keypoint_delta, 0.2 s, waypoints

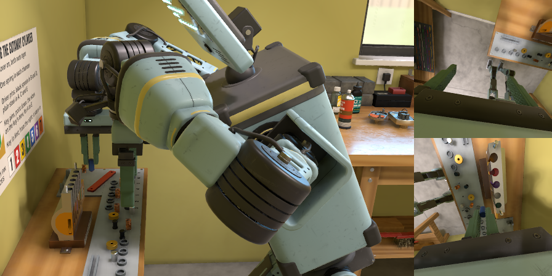R -266 436 1027, 0 100 1, -99 0 -15, 12. L -118 342 705, -1 100 0, -11 0 99, 110. Base. Camera 608, 2 34 94, 100 -4 0

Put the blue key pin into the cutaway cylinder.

R486486449487500498511500499 L500500500 B500500500
